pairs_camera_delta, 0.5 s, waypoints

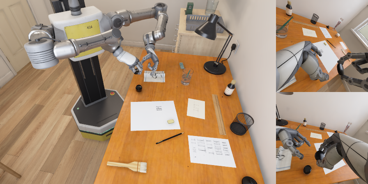R -10 -130 992, 27 55 79, 79 34 -51, 33, tips 14 24 134, 26 74 135, 7 73 135, -11 47 60. L 51 -143 1047, -57 80 -19, -82 -56 11, 49, tips 11 -6 134, 16 -96 136, 7 -47 80, -11 -43 71. Camera 801, -1 -71 -70

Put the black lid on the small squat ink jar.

R: position x=-1 y=-8 z=+11 rotation rx=-10.0 ry=-17.5 rz=-2.9 grip=-15 thumb thumb_x=+1 thumb_y=+17 thumb_z=-4 index index_x=-2 index_y=-11 index_z=-3 middle middle_x=+0 middle_y=-7 middle_z=-2 ring ring_x=+0 ring_y=+0 ring_z=+0 | L: position x=-2 y=+6 z=+24 rotation rx=-7.5 ry=+18.7 rz=-0.4 grip=+1 thumb thumb_x=+0 thumb_y=+0 thumb_z=+0 middle middle_x=+0 middle_y=+0 middle_z=+0 ring ring_x=+0 ring_y=+0 ring_z=+0
